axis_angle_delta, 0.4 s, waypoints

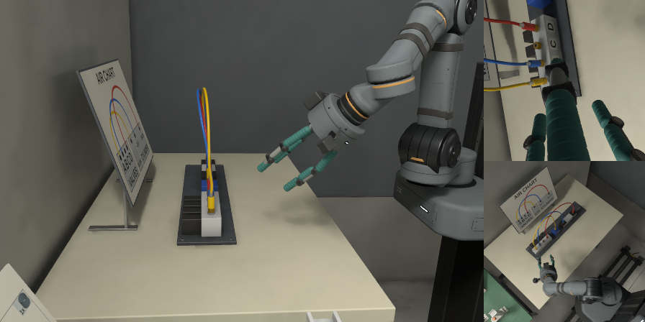R 511 119 166, 58 -41 -70, -78 -51 -35, 70. Camera 680 992 442, -10 -95 -28, -99 10 3

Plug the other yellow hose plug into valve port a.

done
